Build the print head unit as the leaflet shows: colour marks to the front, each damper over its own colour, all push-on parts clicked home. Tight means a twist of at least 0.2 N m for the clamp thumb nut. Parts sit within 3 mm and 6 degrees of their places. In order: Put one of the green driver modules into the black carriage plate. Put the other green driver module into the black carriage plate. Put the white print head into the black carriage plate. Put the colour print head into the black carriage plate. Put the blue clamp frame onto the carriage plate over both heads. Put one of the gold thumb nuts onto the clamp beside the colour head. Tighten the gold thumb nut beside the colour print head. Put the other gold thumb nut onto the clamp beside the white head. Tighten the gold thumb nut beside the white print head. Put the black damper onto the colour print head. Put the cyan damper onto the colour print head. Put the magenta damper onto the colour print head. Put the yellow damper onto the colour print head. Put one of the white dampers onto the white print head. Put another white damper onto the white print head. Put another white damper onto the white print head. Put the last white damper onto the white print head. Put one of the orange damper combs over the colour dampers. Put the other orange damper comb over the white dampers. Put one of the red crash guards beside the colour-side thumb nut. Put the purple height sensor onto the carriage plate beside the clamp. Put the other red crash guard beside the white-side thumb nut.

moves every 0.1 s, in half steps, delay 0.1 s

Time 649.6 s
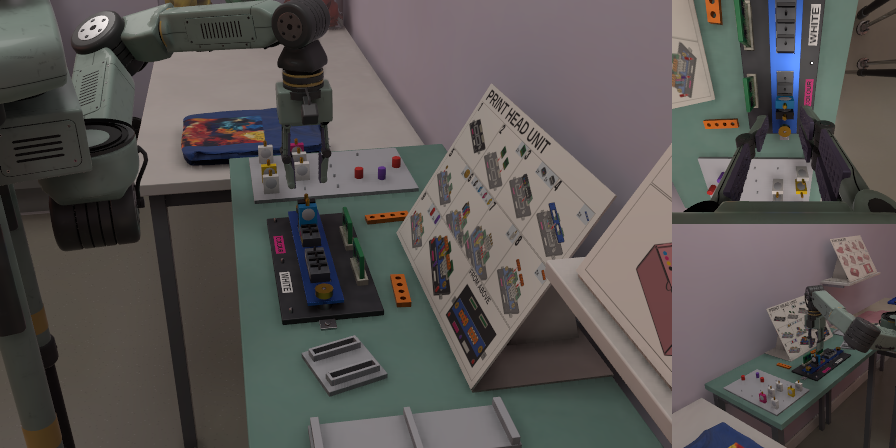C528 R488631539500600500401500485040e405589567

R488504608
R488506606
R490506606e478510499
R490506606e480484490
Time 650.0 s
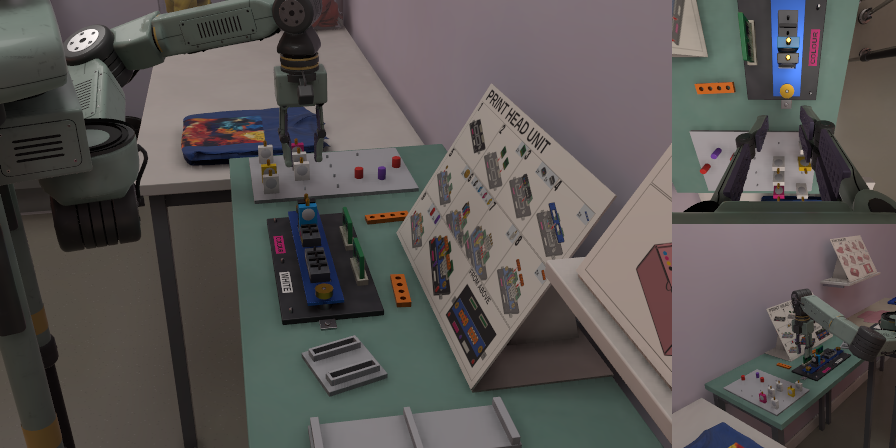C528 R486632562500600499401500485040e399594568

R490506608e486482491
R488506606e496500499
R490506606e503510505
R490506606
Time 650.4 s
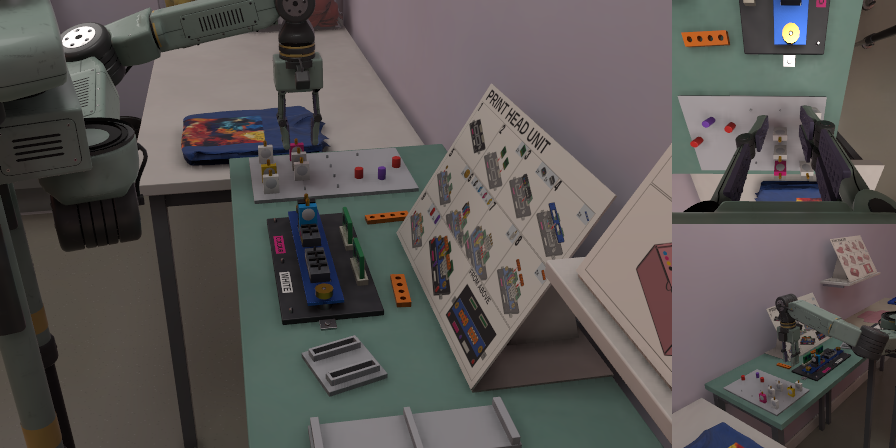C528 R484633584500600499401500485040e398593567

R490506606
R488508606
R488510606
R492516596
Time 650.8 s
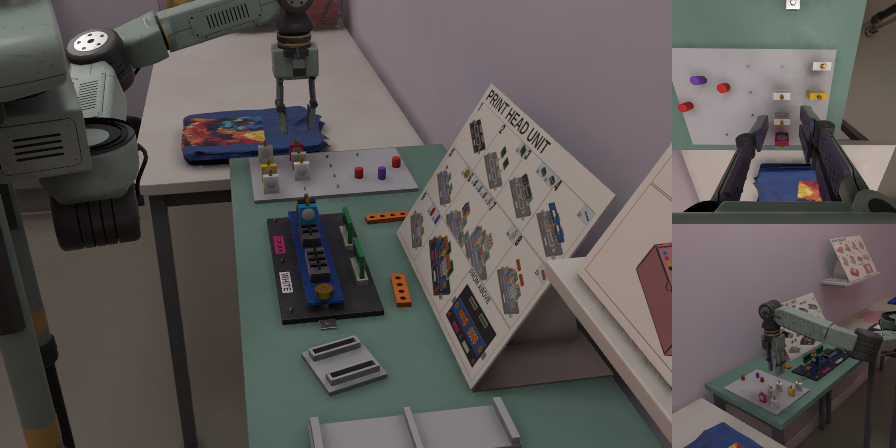C528 R482634607500600499401500485040e403595569

R494526580
R496536550
R499542524
R503528507
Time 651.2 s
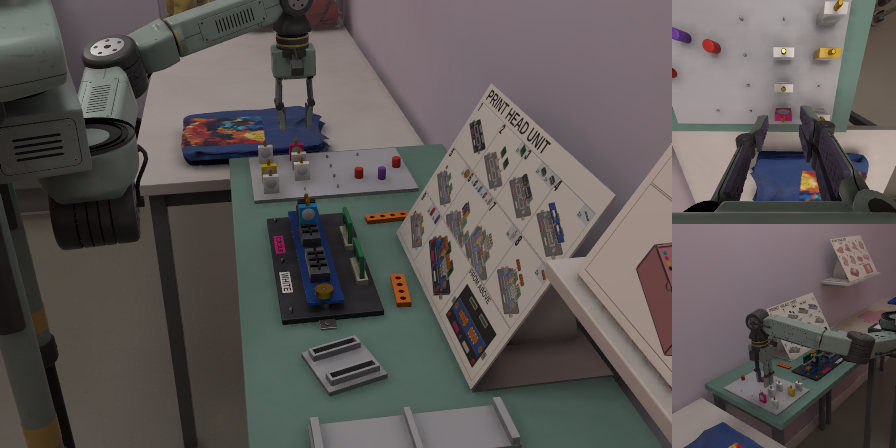C528 R481641618500600500401500485040e407599571

hold
hold
hold
R500516500
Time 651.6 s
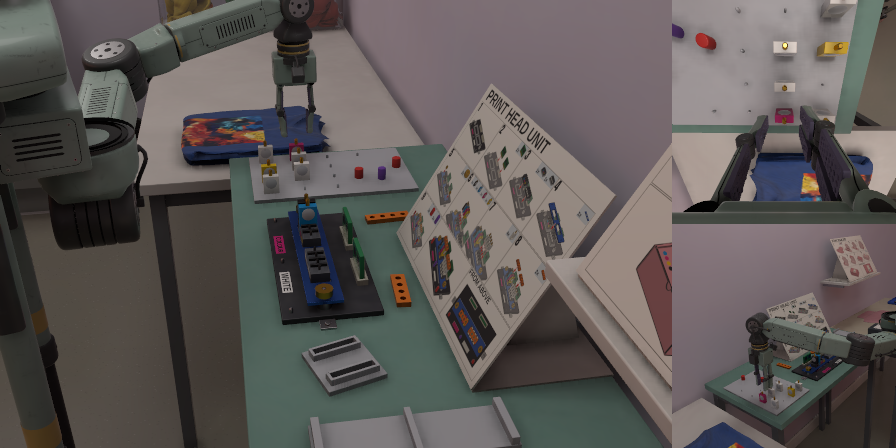C528 R481642618500600500401500485040e406600571

R500530500
R500538500
R500538500
R500536500
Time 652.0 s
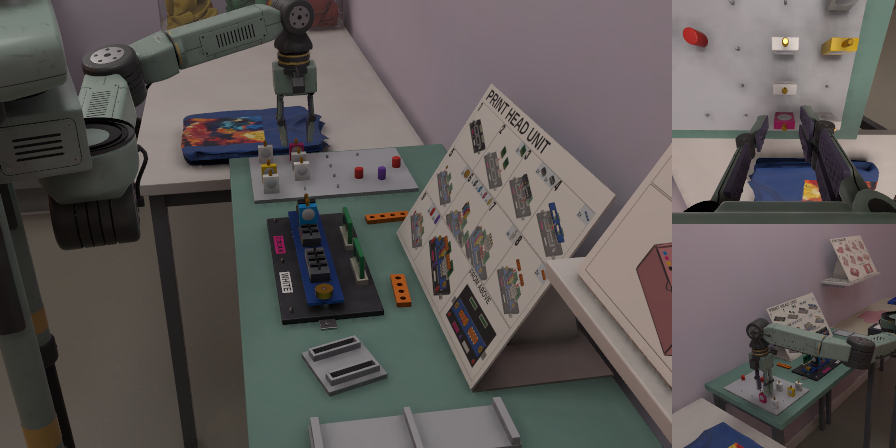C528 R481649618500600500401500485040e405603571

R500530500498500500480
R500518500
hold
hold
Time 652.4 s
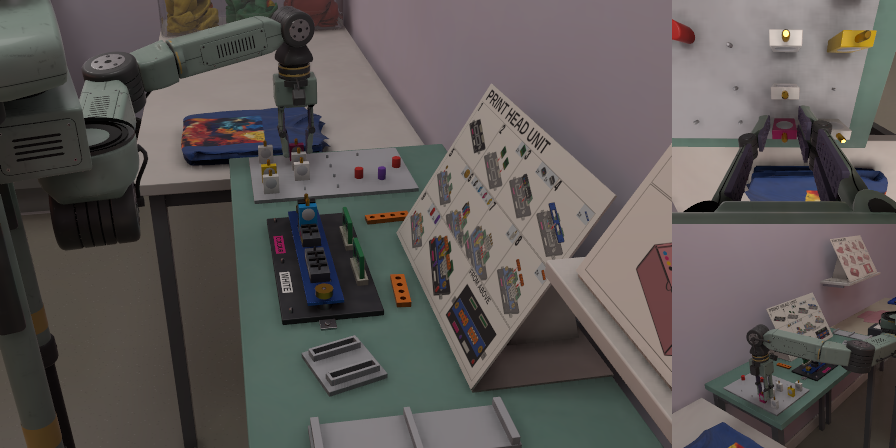C528 R481653618500600500401500485029e405605572

R500500500
hold
hold
hold
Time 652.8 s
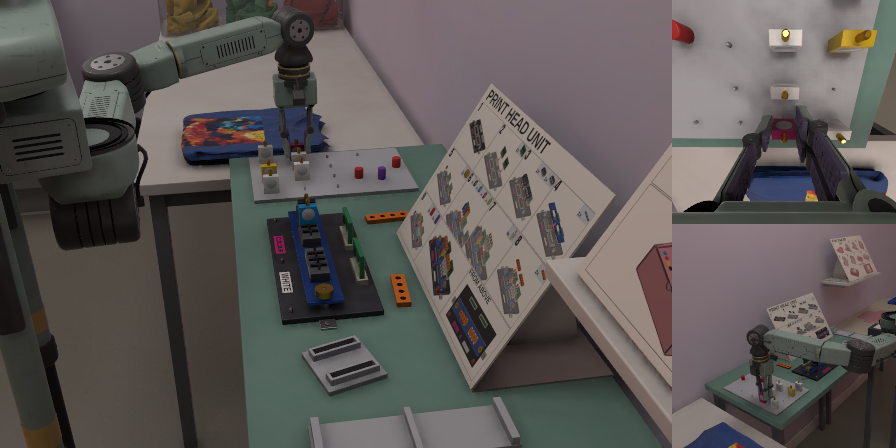C528 R481653618500600500401500485029e405605572

hold
R500476500
R496452497
R487436483
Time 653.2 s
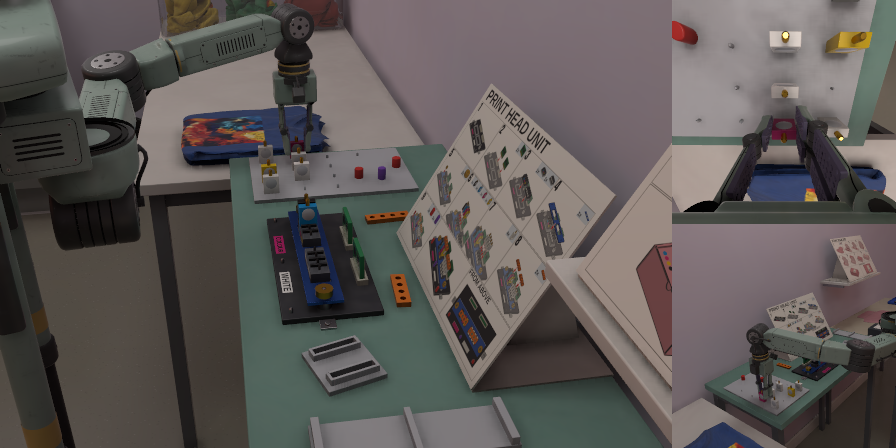C528 R481648618500600500401500485028e405603571

R476442467
R485458436
R499474406
R512482394
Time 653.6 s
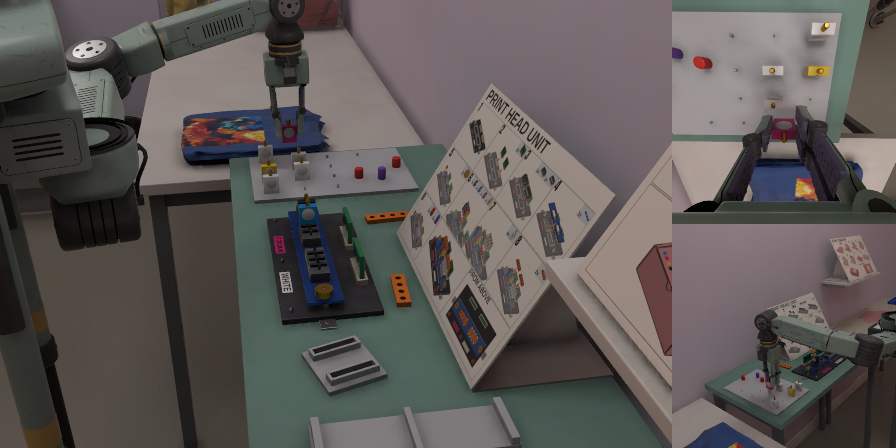C528 R478639606500600501401500485028e397598569

R516482391
R516484393
R519484389
R519484389
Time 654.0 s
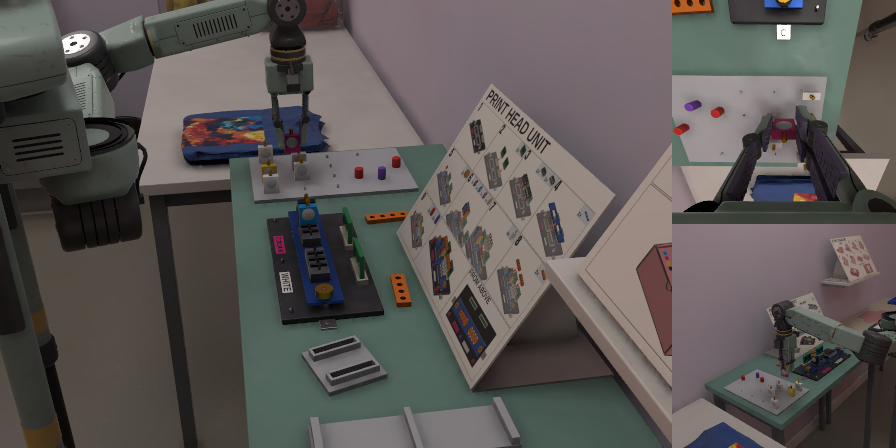C528 R481635582500600501401500485028e394594567

R518482391
R518482391
R519484389
R518484391e522468492
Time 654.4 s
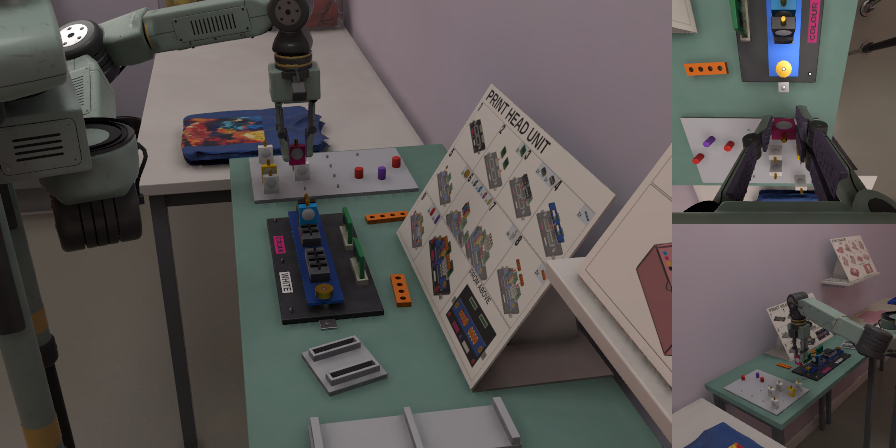C528 R485632560500600501401500485028e396589566

R518484391
R519482389
R520484392e548484504
R519500400e554506513
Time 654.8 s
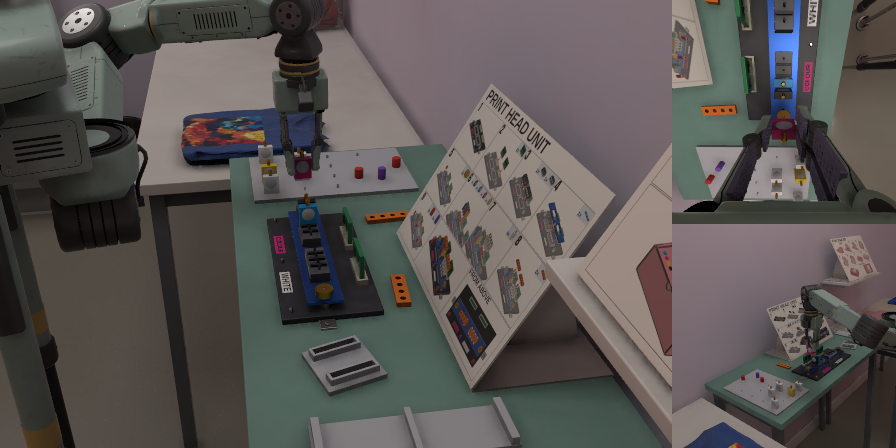C528 R488628537500600501401500485028e404583565

R515518415e551508510
R509538447
R505548476
R501550494
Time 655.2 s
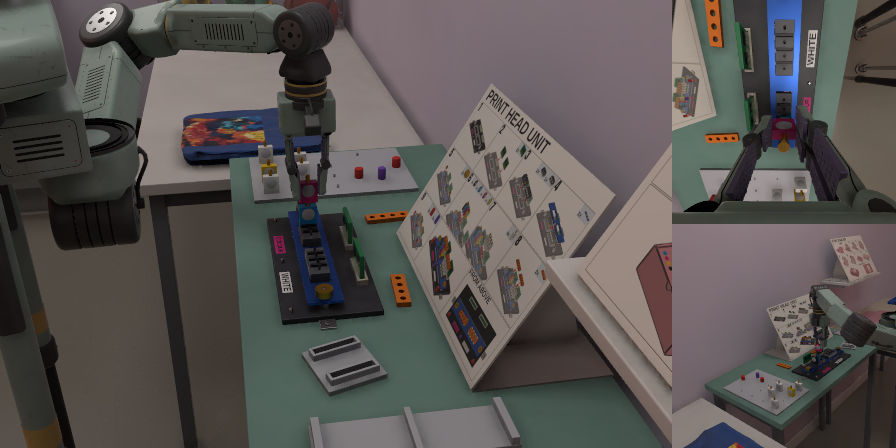C528 R490635525500600500401500485028e411585566

R500542500
R500526500
hold
R500502500
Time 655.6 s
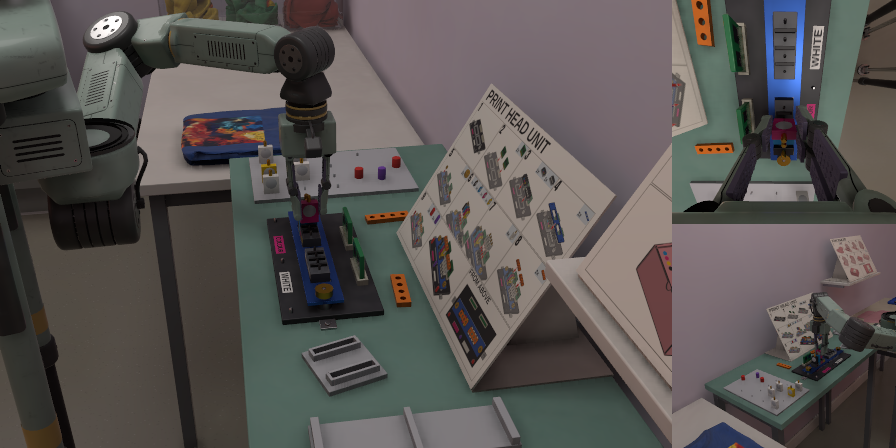C528 R490641525500600500401500485028e411588568

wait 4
R500504500
R500508500
R500510500
R500510500
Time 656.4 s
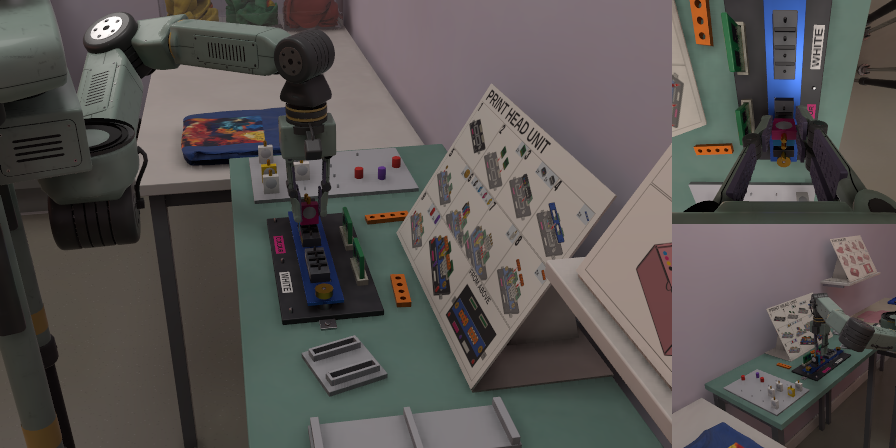C528 R490642525500600500401500485028e411589568

R500512500
R500512500
R500512500
R500512500
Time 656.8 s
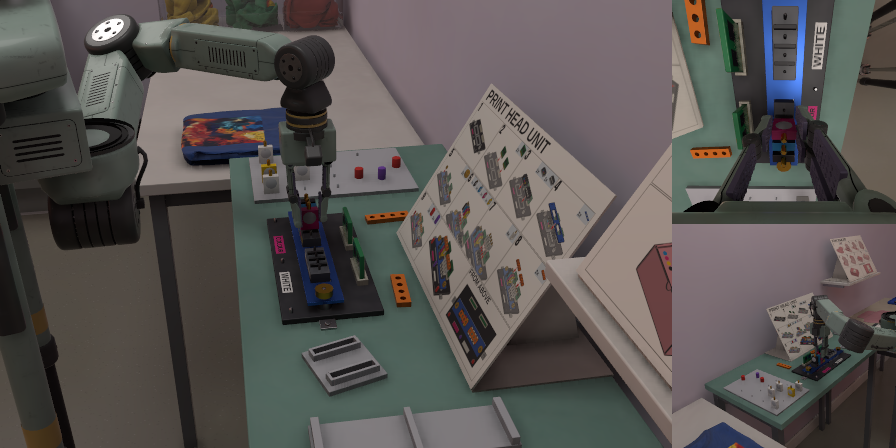C528 R490645525500600500401500485028e411589568

R500514500
R500518500
R500522500
R500524500
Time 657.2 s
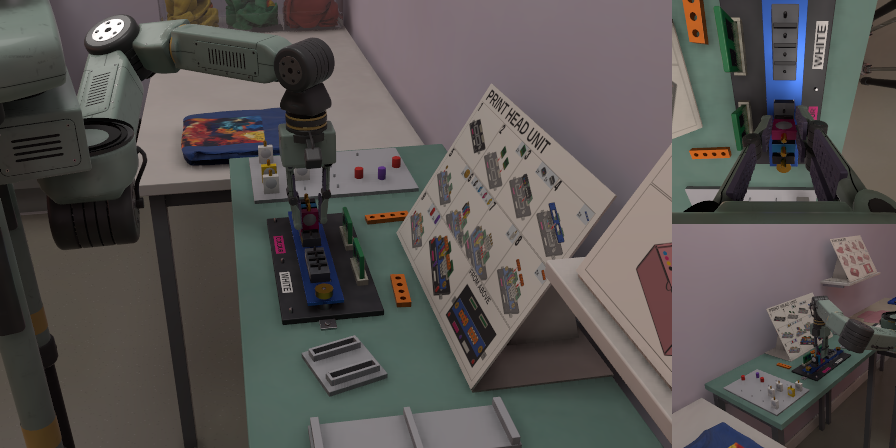C528 R490645525500600500401500485028e411589568

R502502500
hold
R500502500500500500500
hold
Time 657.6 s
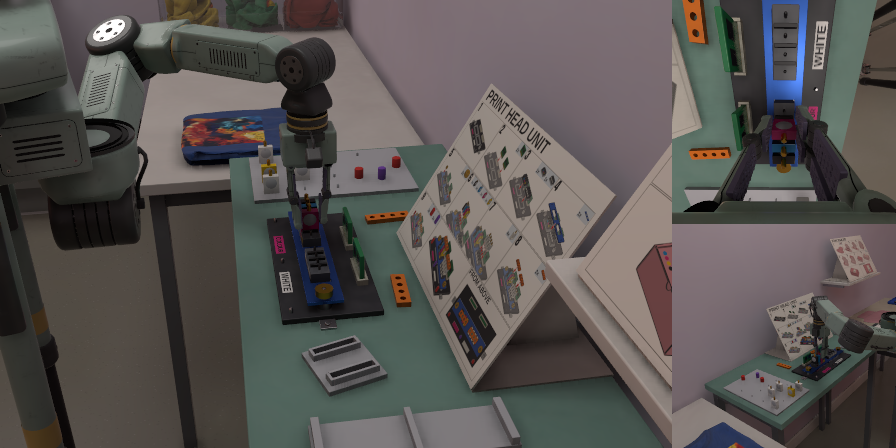C528 R490645525500600500401500485028e411589568

hold
hold
R500502500500500500510
R500502500500500500508
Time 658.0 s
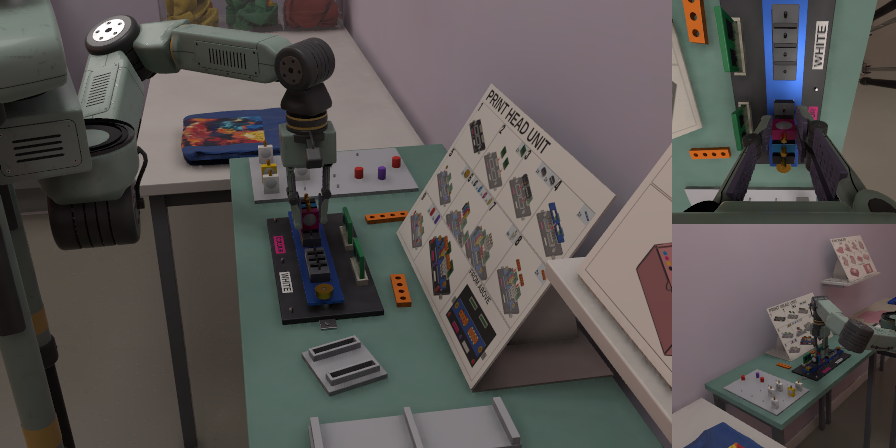C528 R490645525500600500401500485030e411590568

hold
hold
hold
hold
R500476500
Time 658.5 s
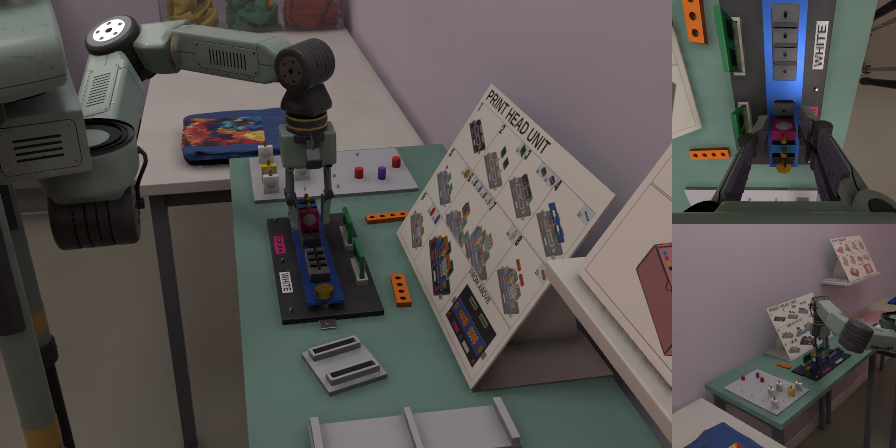C528 R490645525500600500401500485037e411590568

R500450502500500500503
R496434511
R491436525
R483460554
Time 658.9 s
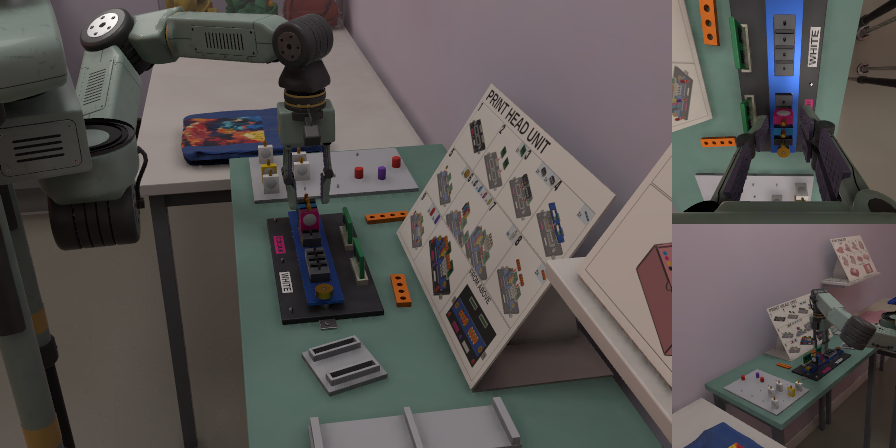C528 R489633527500600500401500485040e409586567

R473484582
R467500599
R464506607
R467508603e448520493
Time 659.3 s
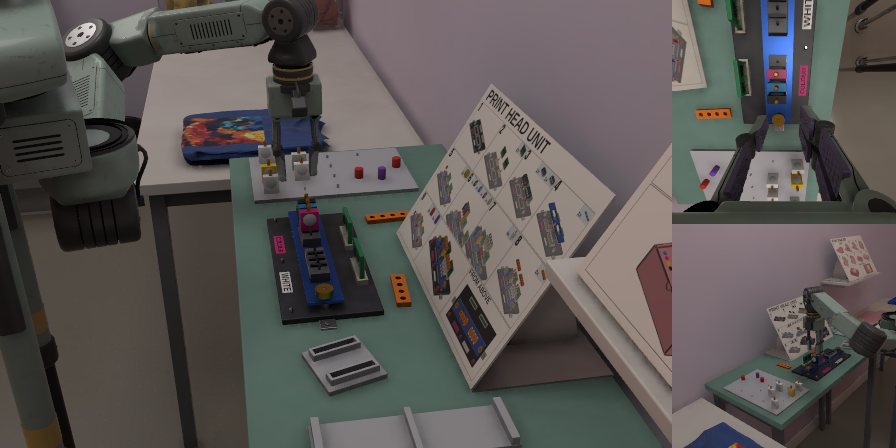C528 R483631547500600499401500485040e397593567

R467508601e447490481
R465508601e455490483
R464508605e465508491
R466508605502502500500e476518497
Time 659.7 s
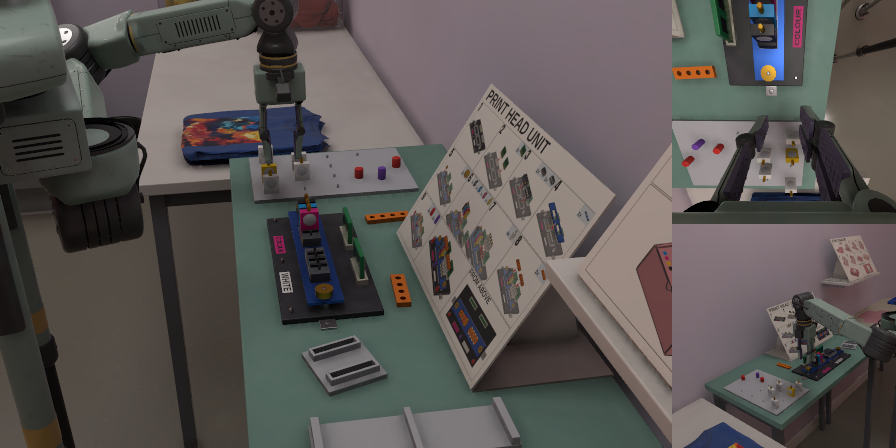C528 R476633568500600499401500485040e388593564

R467510603e479500492
R469516594e482488488
R473526582e487498493
R483538552
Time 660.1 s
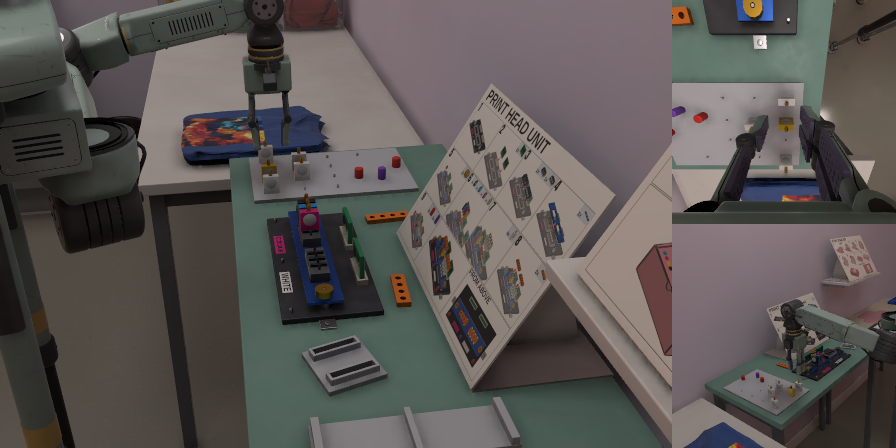C528 R469636588500600499401500486040e384593563

R494540521
R499528504
hold
R500502500
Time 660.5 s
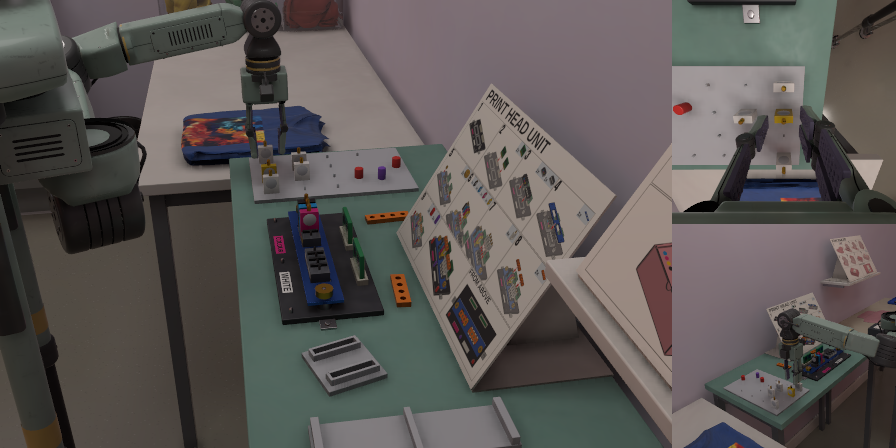C528 R468642591500600500401500486040e384596563

hold
R500504500
R502522500
R502542500500498500500
R502552500
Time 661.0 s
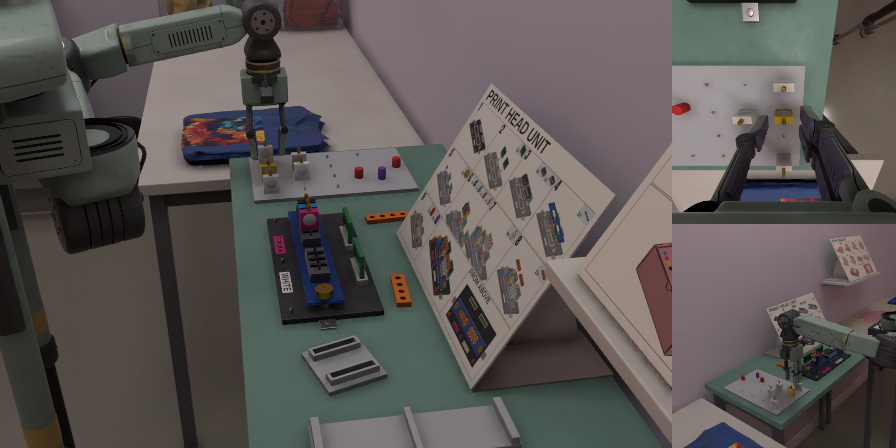C528 R468645591500600500401500486040e383598564

R500546500500500500480
R500532500
R500512500
hold
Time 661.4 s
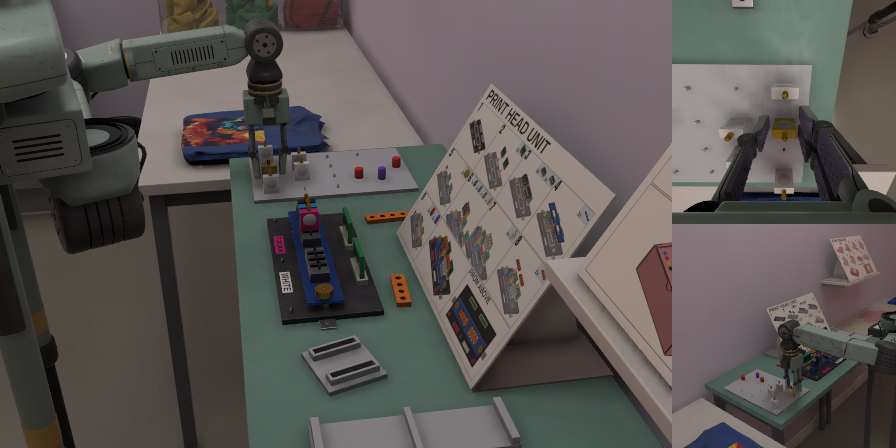C528 R468653591500600500401500485030e383602565

hold
R500500500
hold
hold
